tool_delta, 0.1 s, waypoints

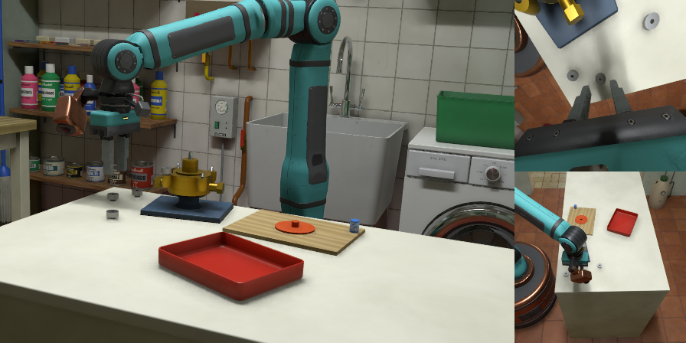R -286 276 1280, 0 100 0, -43 0 -90, 34. Camera 351, 1 21 98, 100 -6 0

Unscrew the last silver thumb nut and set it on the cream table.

R535505442500500558500
